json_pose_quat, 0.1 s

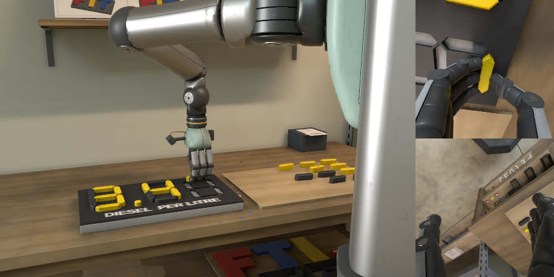R 396 -144 277, 0 0 -100, 0 100 0, 126, tips 0 -75 145, 23 74 147, 0 74 147, -23 74 147. L 409 510 46, -1 0 -100, 76 65 0, 12, tips 0 16 144, 23 -12 146, 0 -14 146, -23 -14 146. Base. Camera -683 144 425, 93 28 -23, 29 -96 -1
{"right": {"position": [0.396, -0.144, 0.277], "rotation": [0.001, 0.000, -1.000, 0.001], "gripper": 0.126, "thumb": [0.000, -0.075, 0.145], "index": [0.023, 0.074, 0.147], "middle": [0.000, 0.074, 0.147], "ring": [-0.023, 0.074, 0.147]}, "left": {"position": [0.409, 0.510, 0.046], "rotation": [0.005, -0.415, -0.910, 0.000], "gripper": 0.012, "thumb": [0.000, 0.016, 0.144], "index": [0.023, -0.012, 0.146], "middle": [0.000, -0.014, 0.146], "ring": [-0.023, -0.014, 0.146]}, "base": [0.000, 0.000, 0.000]}

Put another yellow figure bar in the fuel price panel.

{"right": {"position": [0.397, -0.144, 0.277]}, "left": {"position": [0.408, 0.510, 0.046], "gripper": 0.000, "thumb": [0.000, 0.012, 0.143], "index": [0.023, -0.009, 0.145], "middle": [0.000, -0.012, 0.146], "ring": [-0.023, -0.012, 0.146]}}
